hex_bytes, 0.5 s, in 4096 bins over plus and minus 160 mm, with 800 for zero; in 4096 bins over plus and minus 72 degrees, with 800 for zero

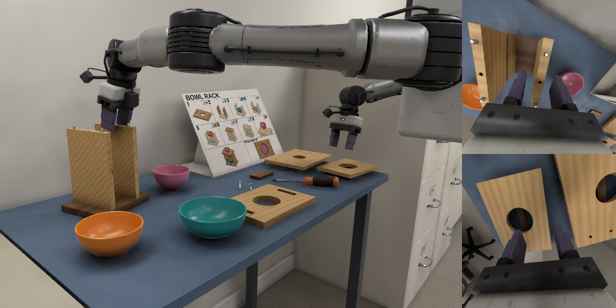R 393 275 1278, -20 97 -17, -66 0 75, 52. L -297 154 952, -23 97 11, 45 1 89, 44. Base. Camera 368, 0 24 97, 100 -1 0

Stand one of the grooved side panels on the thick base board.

80080080080080080072480480294A7FA8027FE892800800800
